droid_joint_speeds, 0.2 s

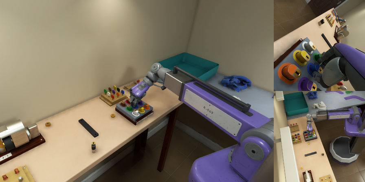R joints -8 88 106 42 -86 -112, 618 212 66, 23 14 -96, -39 92 4, 12, tips 15 34 121, 23 62 122, 6 61 122, -8 29 64, -17 31 56. Torso joints 644. Base. Camera -134 577 684, 76 -37 -54, -39 -92 8

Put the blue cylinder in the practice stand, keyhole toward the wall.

[0.00, 0.00, 0.000, 0.00, 0.00, 0.00, 1.00, 0.000, 0.000, 0.000, 0.000, 0.000, 0.000, 0.000, 0.000, 0.000, 0.000, 0.000, 0.000, 0.000, 0.000, 0.000, 0.000, 0.000, 0.000, 0.00]
